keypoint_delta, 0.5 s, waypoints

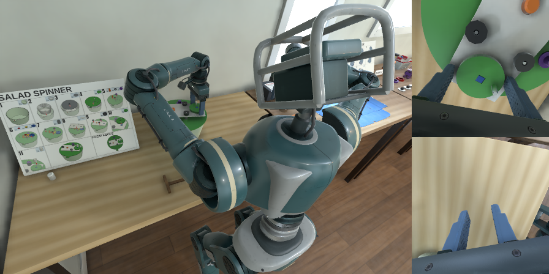R 371 492 826, 0 100 0, 75 0 -66, 34. L 7 540 781, 1 100 0, -47 0 88, 77. Base. Camera 695, 6 68 73, 100 -9 0

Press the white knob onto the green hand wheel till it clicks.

R500500500 L493461496497501498504500502 B500500500
